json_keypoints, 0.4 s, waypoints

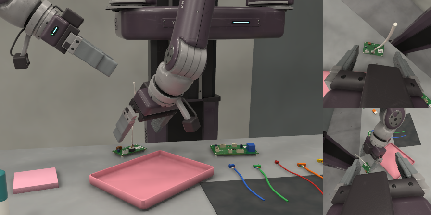R 304 -270 214, 0 81 -58, 100 0 0, 94. L 233 -200 58, -59 -31 -74, -48 88 1, 94. Camera 995 -304 285, -95 20 -22, 20 98 0
{"right": {"points": [304.1, -367.6, 284.2, 246.7, -270.4, 214.1, 360.7, -270.0, 214.0]}, "left": {"points": [303.6, -162.5, 147.7, 205.6, -150.2, 58.9, 260.0, -250.3, 58.1]}}

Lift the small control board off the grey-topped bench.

{"right": {"points": [304.3, -367.8, 284.1, 246.8, -270.7, 214.0, 360.8, -270.2, 213.9]}, "left": {"points": [288.8, -179.4, 107.7, 190.7, -166.8, 19.0, 245.0, -267.0, 18.0]}}
